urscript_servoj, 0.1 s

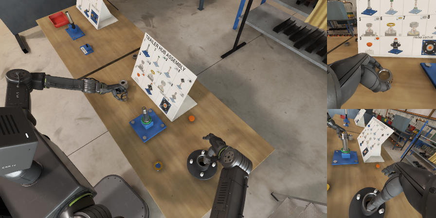R joints 118 68 -121 91 132 -55 -21, 523 -302 181, -20 28 -94, 82 58 0, 81, tips 13 -10 103, 18 89 104, 3 90 105, -11 90 102, -24 88 86. L joints 81 73 -106 111 45 -21 93, 528 252 42, 14 -60 -79, -97 -23 0, 24, tips 13 -13 104, 13 -64 105, 5 -37 57, -8 -34 52, -18 -34 47. Torso joints 655. Base. Camera 218 -385 936, 38 38 -84, 67 -74 -3
servoj([2.0562, 1.1895, -2.1186, 1.5819, 2.2978, -0.9602, -0.3669]) # right
rq_move(0) # right
set_thumb([0.013, -0.010, 0.103]) # right
set_index([0.018, 0.089, 0.104]) # right
set_middle([0.003, 0.090, 0.105]) # right
set_ring([-0.011, 0.090, 0.102]) # right
set_little([-0.024, 0.088, 0.086]) # right
servoj([1.4116, 1.2821, -1.8489, 1.9424, 0.7822, -0.3727, 1.6235]) # left
rq_move(178) # left
set_thumb([0.013, -0.013, 0.104]) # left
set_index([0.013, -0.064, 0.105]) # left
set_middle([0.005, -0.037, 0.057]) # left
set_ring([-0.008, -0.034, 0.052]) # left
set_little([-0.018, -0.034, 0.047]) # left
set_torso([0.655])
set_base([0.000, 0.000, 0.0000])

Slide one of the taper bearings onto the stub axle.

servoj([2.0565, 1.1892, -2.1183, 1.5810, 2.2982, -0.9611, -0.3669]) # right
servoj([1.6011, 1.2494, -1.9317, 1.9858, 1.1098, -0.4016, 1.3233]) # left
rq_move(225) # left
set_thumb([0.014, -0.029, 0.102]) # left
set_index([0.015, -0.048, 0.102]) # left
set_middle([0.005, -0.037, 0.055]) # left
set_ring([-0.008, -0.034, 0.050]) # left
set_little([-0.018, -0.034, 0.045]) # left
